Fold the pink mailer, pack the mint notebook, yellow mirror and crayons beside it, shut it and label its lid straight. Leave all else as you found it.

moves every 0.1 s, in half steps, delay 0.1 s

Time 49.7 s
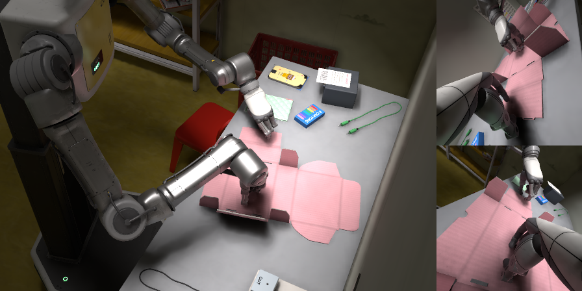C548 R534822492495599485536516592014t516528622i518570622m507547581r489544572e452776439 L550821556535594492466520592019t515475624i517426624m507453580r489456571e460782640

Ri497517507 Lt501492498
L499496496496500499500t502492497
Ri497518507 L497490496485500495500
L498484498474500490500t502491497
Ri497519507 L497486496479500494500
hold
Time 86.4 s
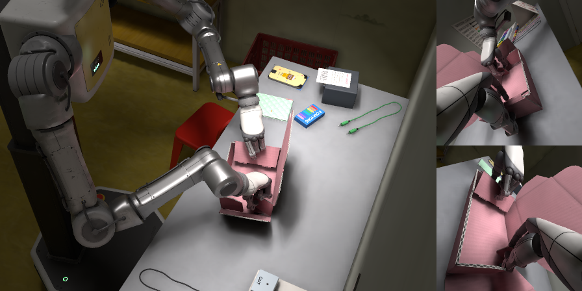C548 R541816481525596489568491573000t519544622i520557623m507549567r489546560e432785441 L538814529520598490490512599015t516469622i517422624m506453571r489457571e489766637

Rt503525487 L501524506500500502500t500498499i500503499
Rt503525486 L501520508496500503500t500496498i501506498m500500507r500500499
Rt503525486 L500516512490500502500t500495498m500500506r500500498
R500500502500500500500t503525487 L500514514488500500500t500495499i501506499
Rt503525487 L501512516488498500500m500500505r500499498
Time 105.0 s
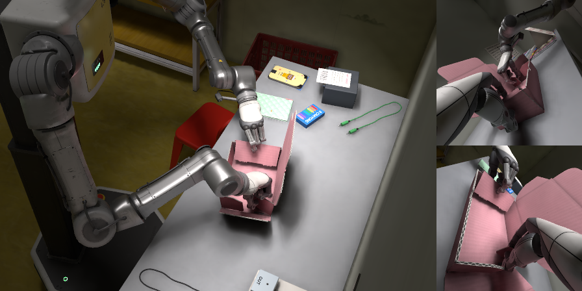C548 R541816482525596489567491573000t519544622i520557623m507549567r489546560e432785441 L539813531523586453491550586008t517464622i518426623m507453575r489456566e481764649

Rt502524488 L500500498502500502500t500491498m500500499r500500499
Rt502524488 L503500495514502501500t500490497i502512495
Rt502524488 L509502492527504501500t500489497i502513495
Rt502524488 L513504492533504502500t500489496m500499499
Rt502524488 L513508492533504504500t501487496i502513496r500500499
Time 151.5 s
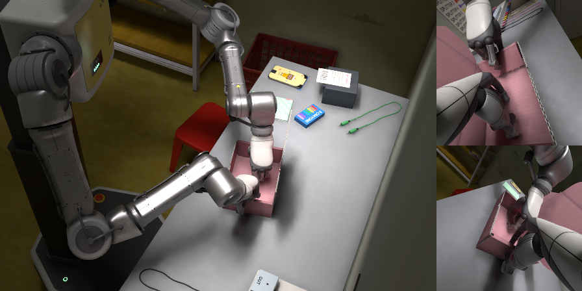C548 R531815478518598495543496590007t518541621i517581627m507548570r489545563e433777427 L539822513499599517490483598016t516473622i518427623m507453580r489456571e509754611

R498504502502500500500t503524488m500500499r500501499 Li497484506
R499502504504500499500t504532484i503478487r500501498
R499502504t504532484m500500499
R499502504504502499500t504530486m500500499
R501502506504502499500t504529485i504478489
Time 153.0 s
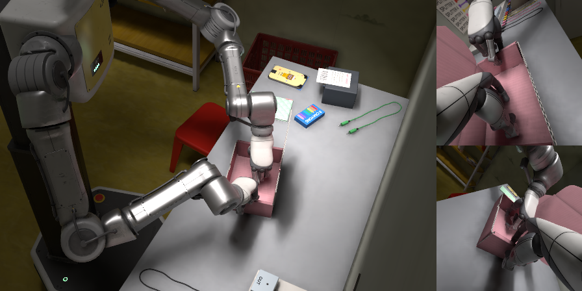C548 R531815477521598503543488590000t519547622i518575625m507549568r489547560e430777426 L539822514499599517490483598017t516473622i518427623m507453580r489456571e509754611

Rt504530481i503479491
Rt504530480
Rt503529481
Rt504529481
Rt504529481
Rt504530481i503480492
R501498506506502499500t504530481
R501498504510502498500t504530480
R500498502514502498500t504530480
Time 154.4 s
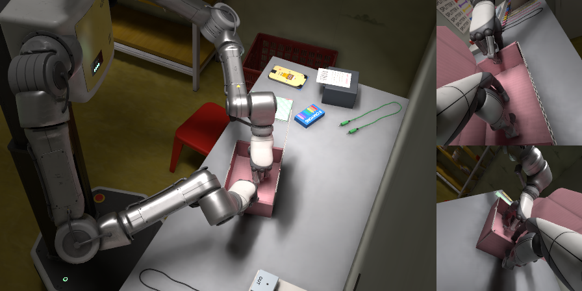C548 R531815477523596516542475587000t519547621i519576625m507549568r489547560e427777425 L539822514498599517490483598017t516473622i518427623m507453580r489456571e509754611

R500496500514502498500t504530480
R500496500514502498500t504529480 Li497482506
Rt504529480
R500494502t504529480
Rt504529480
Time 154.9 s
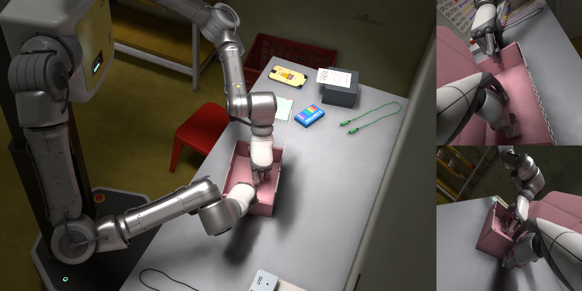C548 R531815477525594524541468585000t519548621i519577626m507549568r489547560e425777425 L539822514498599517490483598017t516473622i518427623m507453580r489456571e509754611

Rt504529480
Rt504529480
Rt504529480
Rt504529480
Rt504529480
R500498502500500500500t504529480
Rt504529480
Rt504529480
Rt504529480
R500500502500500500500t504529480
Rt504529480
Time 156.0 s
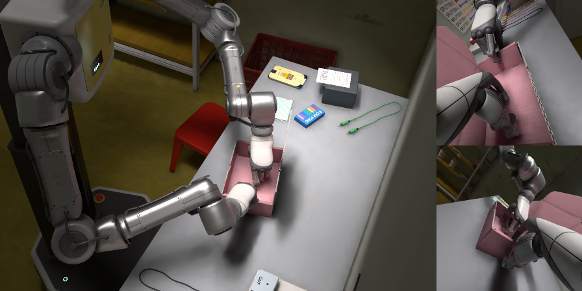C548 R531815477525594523541468586000t519548621i519577626m507549568r489547560e426777424 L539822514499599517490483598017t516473622i518427623m507453580r489456571e509754611

Rt504529480
Rt504529480i502477490
Rt503525484i502479491
R500498502498504502500t501513494i501490497
R501494504491506506500t500500499i501500500m500500501 L495524507
R501494506483504507500t500499500i500501500m500500501 L495526509
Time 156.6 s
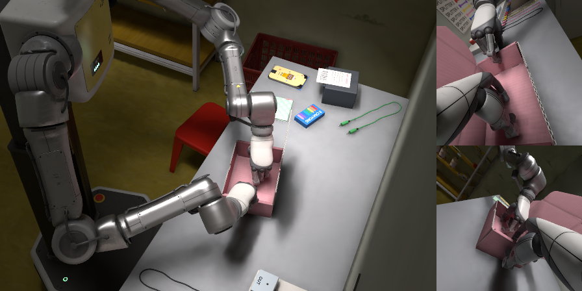C548 R531815477524595519542472586000t519548622i519577626m507549568r489547560e426777424 L539822514499599517490483598017t516473622i518427623m507453580r489456571e509754611

R501496506479502508500m500501500 L495528509
R499500504477500510500t500500499i500501500
R499502504477500510500t500499499i500501499 L495530509
R501502506477500508500t499494500i500504499m500499502r500499502
R501500506477500508500t499493501i498505500m500497510r500497508 L495530509i497482506
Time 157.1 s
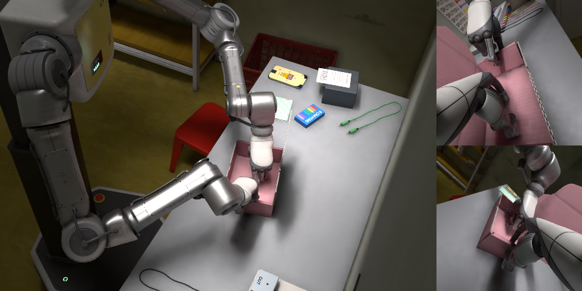C548 R530814477516599500544493590006t519543621i518582625m507549569r489546561e433775425 L539822513499599516490484598016t516473622i518427622m507453580r489456571e509754611

R501500506477500508500t500502500i498501500m500498511r500497510
R501502504477500508500t501507499i499496500m500499506r500499506
R501504504477500508500m500500501r500501500
R501506504477500510500
R501504504485500507500t500505499i500496499m500501499r500500498
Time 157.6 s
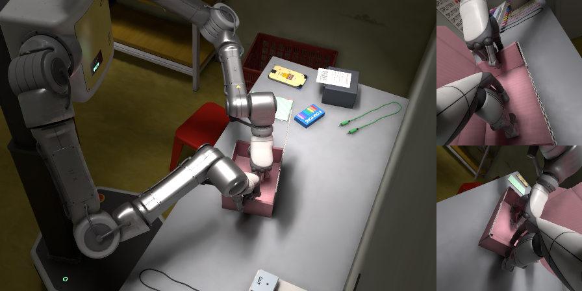C548 R530814477509598480544514589003t519545622i517582626m507546575r489544568e441773426 L539822513499599516490484598016t516473622i518428621m507453580r489456571e509754610

R500504502492500503500t500506498i500495499m500501498r500500497 Li497482507
Rt501507498i501495499m500501497
Rt500506498m500500497r500500497
Rt500504498i501498499m500500497r500501497
R498504500t500503499i500499499 L496528511
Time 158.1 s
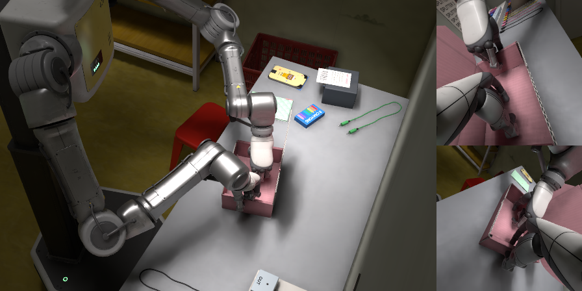C548 R530814477508597477543517588003t519545622i517581625m507547571r489545564e442773427 L539822513499599516490484598016t516473622i518428621m507453580r489456571e509754611

R497502496t500502499
R497502492t500502500i500499500m500500501 L496528513
R498500490i500499500m500500502r500500501 L497528515
R498500490t499500500i500499500m500500503r500499502 L497528515
R498500488i500499500m500500503r500499503 L497528515
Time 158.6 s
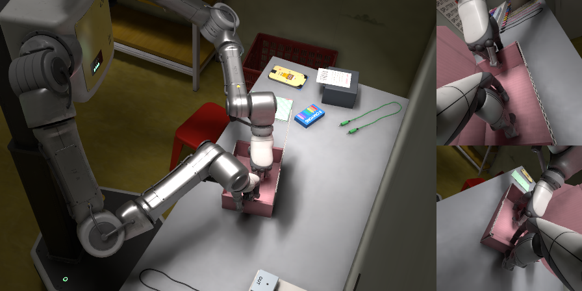C548 R530814476508597477543517589003t519546622i516584625m507548572r489545564e441772426 L539822514499599516491484598017t516473622i518426622m507453580r489456571e509754611

R498500486t497484500i502485498m500497506r500498507 L499530514i497485507
R499502484i502481497m500498507r500499506 L499530514
R499504484i503478496m500499507r500500505 L499530514i497487507
R502502500500500500500i503475494r500500502 L502500498500500500500
R502502500i504472493m500502505 L502502498i497489507
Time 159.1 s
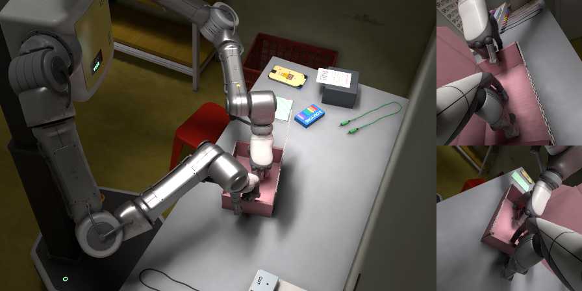C548 R530813476509597477543517589016t516531622i517580626m507546581r489544571e441772425 L539821514498599515491485598019t516473622i517421625m507453580r489456571e509754612

Ri503477492m500502503 Li498492504
Ri503484493m500501501 Li499497502
Rm500500499 Li499499502
Ri502488494m500500498 Li499502501
Ri501489495m500500498 L500516510i500504500
R494504489i501490495 L499522514508498501500i500506500
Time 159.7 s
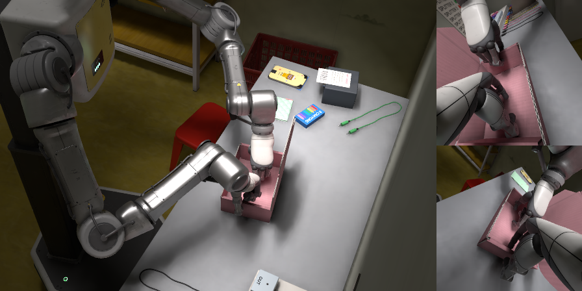C548 R530813476509597478543517589011t516530622i518567623m507547581r489543572e441772425 L540820513499599514491486599021t516472622i516417626m507453580r489456571e509754612

R493504485i501491496 L497528519i501507500
R493504483i501491496 L496534523510498500500i500500501
R495506481 L494538525t500490497i501508498m500500498r500500499
R494506479 L496536525t501481494i503519493m500500496r500500497
R496506478i502487496 Lt502480493i504523493
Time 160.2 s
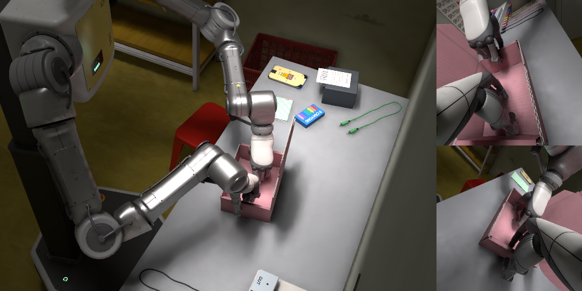C548 R529813475509597478543516589013t516530622i518573623m507547581r489543572e440772424 L540822514499599516490484598013t517466620i517422621m507453579r489456570e508755612

Lt500489497i502513498m500500497r500500497
L497514509506500501500t498503502i500501504m500500497r500500497
Lt497517505i498489507m500500502r500500504
Lt496522506i497483509m500500502
Lt496525506i496479510
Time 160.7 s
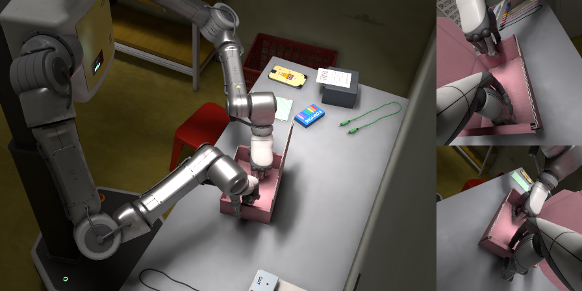C548 R529813473509597478543516589012t516530622i518570623m507547580r489543572e439771423 L540824516498598518490482598000t519455618i520440616m507453576r489456569e508755612

Ri501488497 Lt495528505i495476510m500500502r500500501
Lt495531505i495473511
Lt494533504i494470511m500500502
Ri502488497 Lt494534503i494468511m500500503
Lt494535502i494467509
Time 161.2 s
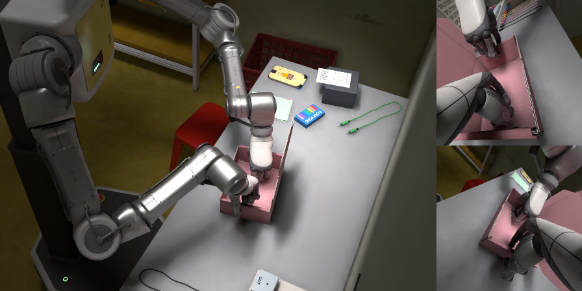C548 R529812473509597478543516589013t516530622i518571624m507547580r489543572e439771423 L539823515498598518490482598000t518461621i519437619m507453578r489456571e509755611

Lt494534501i494466508
Lt494535501i494464507
Ri501488496 Li494463507
Lt494536501i494462507
L502522520
Lt494535501
Ri502488496 Lt494535501
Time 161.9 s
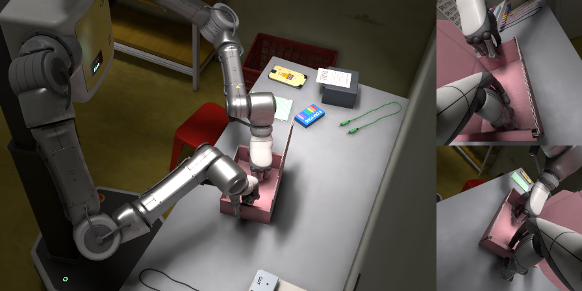C548 R529812473509597478543516589013t516530622i518571624m507547580r489543572e439771423 L539823514498599517490483598003t518462620i519433620m507453581r489456571e509755611

Li494465506
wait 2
R497504496502504500500t500498500i501490496 L506518521
R496500501506508499500t499495501i500494497 L508512521506502501500
R497496505506508497500t499493500i500498497 L507506519506504499500
R497490507507508495500i500498497 L507500519504504499500t495531500
R499480506509502494500i500496497 L507498517504504499500i496475505
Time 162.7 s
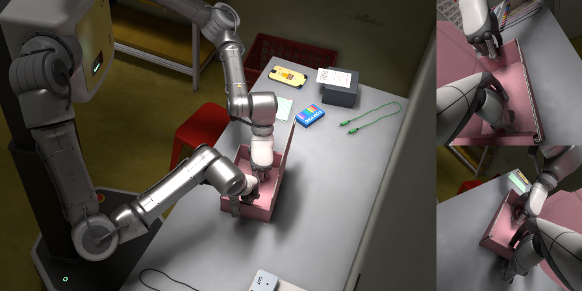C548 R529812475510598482546511588020t515525622i517575623m507547580r489543572e437773424 L540822515499598518492482598017t516471621i517422622m507453581r489456571e510753612

R499470504511494494500t500499500i500496497 L506496511504504501500i496480504
R502444498511486494500i500496498 L499500496504504501500t497518499i497486503
R501424494511480496500 L495506483t498512500i498493502
R501436496508484497500i499502501 L491514485t499504500i499498502
R500464498504492499500i499505502 L493520493t501493501i499499502
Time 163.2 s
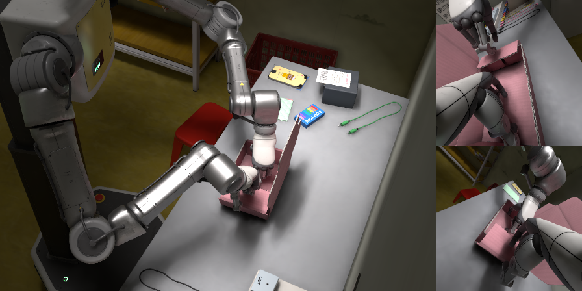C548 R529799475516598492538501593021t515523622i518573621m507547580r489543572e438767418 L541820513499598519494481598044t513493621i515412626m507453581r489456571e511752609

R500486500502496500500i499505502 L494526503t503483501i500501502
L495528507t503483501i500501502
L494528509t502488500i500502502
R500498502 Li500503502
R500498502 Li500503503
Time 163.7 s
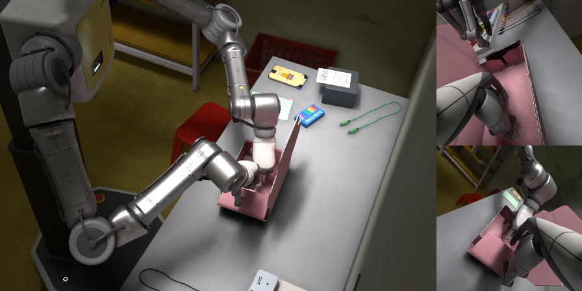C548 R529797475517598494536500593023t515523622i517578623m507547580r489543572e439766417 L541821511500599517494483598021t516474622i516419624m507453581r489456571e510753608

Li500504503
Li500505503
hold
Li499499503
R499500504
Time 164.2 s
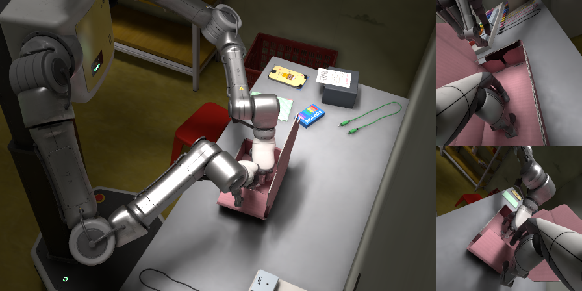C548 R529797475517598494536500593023t515523622i517578623m507547580r489543572e439766417 L540822511499598518494482598015t516473622i518430623m507453581r489456571e510753608

Li498494504
Li498492504
L495516509502500500500i498491505
Li498490505
Rt500499501i500502501 Li498489505
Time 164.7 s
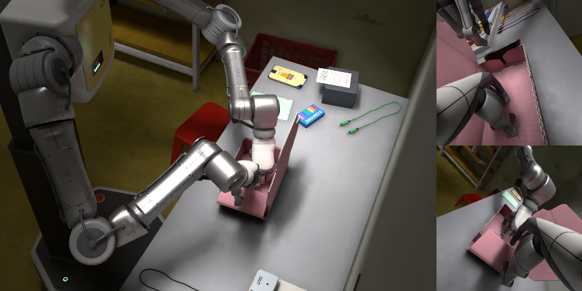C548 R529797475517598494536500593023t515523622i517578623m507547580r489543572e439766417 L540822512499598518494482598014t516473622i518431622m507453581r489456571e510753608

Rt498494507i500509508m499501512r500499505 Li498488505
Rt496483512i502521512m498515537r499501525 L497516509i497487505
Rt495473510i506527509m499539549r498529553 Li497486505
Rt496476504i506521503m500561538r498559552 Li497486505
Ri505508500m501542517r500558530 Li497485505
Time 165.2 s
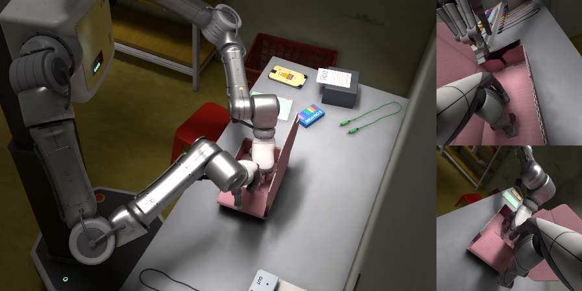C548 R529797475517598494536500593085t510496635i522609636m505585633r487571627e439766417 L540822512499598518494482598015t516473622i518430622m507453581r489456571e510753608

Rt499493498i503503499m501524501r501536505 Li497484505
Rm501511499r501519498
Li497483506
R498500498508500499500t501505500i501501499m500493500r500497499 L497512509502502500500i497483506
R491502494521502494500t501509501i501498499m500487500r500489500 L500506510502508500500i497482506
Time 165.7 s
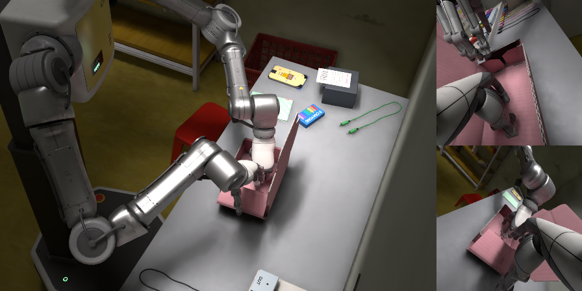C548 R529797475517598496535498593101t509491633i524607637m507610635r488610631e438767417 L540822512499598518495482598015t516473622i518428622m507453581r489456571e510753608

R486502488531502490500t502511501i500495499m500488500r500488500e447520499 L502500510502512502500i497482506
R485502486535502490500t502510500i500494498m500491500r500490500 L502494510502514502500
R486504488537502491500t502510500i500493499m500491500r500490500 L504494513502510500500i497485504
R486506488535502492500t502510500i500492500m500490500r500490500 L507498519i498489502
R484504489535502490500t502511500i500491500m500490500r500490500 L508502525502502500500i498494501
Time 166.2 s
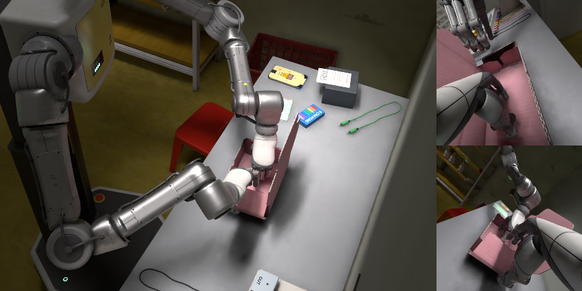C548 R526797473525593525536467587069t512508634i525597635m506591635r488591631e423771417 L541820515501598519504481598022t516472622i516415627m507453581r489456571e512750610

R486504490535502490500t502510500i500490500m500495500r500495500 L507504529i499500500
R486504490535502490500t501503500i500495500m500496500r500496500 L507510527i500505499
R486506490535502490500t500503500i500495500 L503516518i501508499
R489512496529502493500i500498500m500499500 L500522510i501509498
R497520507516500497500t501512499i500493500m500497500 L497526509i501508499
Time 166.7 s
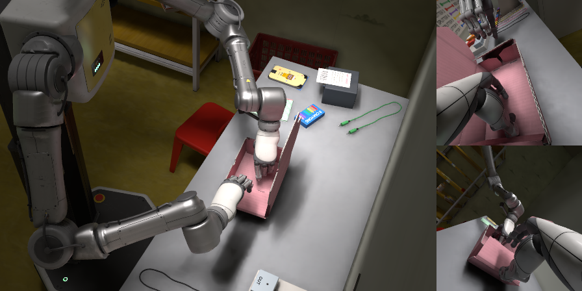C548 R523798471534579551533439572052t513517634i525586635m506584635r488585631e414777422 L543821518501598518505482598019t516472622i516420624m507453581r489456571e512750612

R503526516506500499500t500501500i500498500m500499500 L497526509i500506500
R505528517t500506500i500496500m500498500 Li500503502
R505530517502500498500t499495500i500501500m500501500
R505528515502500498500
R505522517498500500500 Li498495504
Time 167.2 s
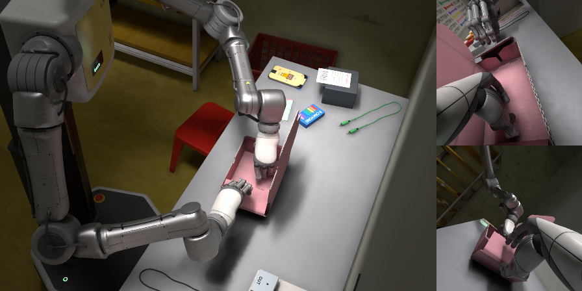C548 R524806475535576554532436570047t514520634i525583635m506583635r488584631e415780427 L543822518501598518505482598014t516473622i518431621m507453581r489456571e511750612

R508510521494500503500 L497514509i498494505
R508502523491500506500 Li498493505
R508498525489500506500 Li498491505
R509498527485500507500 Li498490505
R510500531479500508500 Li497489506
